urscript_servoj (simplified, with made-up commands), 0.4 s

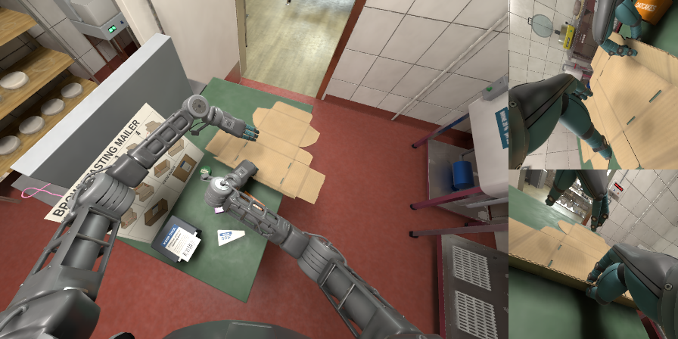R joints 27 -7 -62 84 -33 -102 89, 498 59 908, 26 -11 -96, 78 -56 27, 0, tips 14 35 123, 22 46 124, 2 52 125, -13 53 121. L joints 57 30 -59 69 101 -62 -106, 647 89 975, 47 -26 -84, 43 90 -4, 96, tips 15 12 123, 21 -105 125, 4 -106 126, -13 -107 122. Torso joints 426. Base. Head 5 66. Camera 219 5 1567, 41 3 -91, 8 -100 0
right: servoj([0.4671, -0.1138, -1.0788, 1.4641, -0.5815, -1.7862, 1.5479])
right: rq_move(255)
right: set_thumb([0.014, 0.035, 0.123])
right: set_index([0.022, 0.046, 0.124])
right: set_middle([0.002, 0.052, 0.125])
right: set_ring([-0.013, 0.053, 0.121])
left: servoj([0.9926, 0.5175, -1.0218, 1.1969, 1.7587, -1.0783, -1.8481])
left: rq_move(0)
left: set_thumb([0.015, 0.012, 0.123])
left: set_index([0.021, -0.105, 0.125])
left: set_middle([0.004, -0.106, 0.126])
left: set_ring([-0.013, -0.107, 0.122])
set_torso([0.426])
set_base([0.000, 0.000, 0.0000])
set_head([0.0810, 1.1516])

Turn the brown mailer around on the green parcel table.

right: servoj([0.5461, -0.1487, -1.1127, 1.3629, -0.5045, -1.9088, 1.7058])
right: set_thumb([0.020, 0.061, 0.112])
right: set_index([0.019, 0.034, 0.117])
right: set_middle([0.005, 0.040, 0.118])
right: set_ring([-0.012, 0.048, 0.118])
left: servoj([0.9864, 0.5267, -1.0241, 1.2167, 1.7510, -1.0630, -1.8273])
left: set_index([0.021, -0.106, 0.124])
set_base([0.000, 0.000, -0.0001])
